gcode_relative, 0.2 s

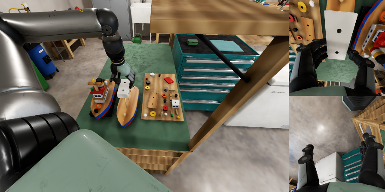R 379 -395 1134, 0 1 -100, 0 100 1, 126, tips 0 -75 145, 23 74 147, 0 74 147, -23 74 147. L 455 389 1047, 14 4 -99, -50 86 -4, 49, tips 0 34 145, 23 -32 147, 0 -32 146, -23 -32 146. Base. Head 33 48. Camera 120 43 1466, 56 36 -75, 54 -84 0

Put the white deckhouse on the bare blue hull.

T2 G91 G1 X0.2 Y-0.4 Z-2.1 A0.0 B0.0 C-0.5 S34.2
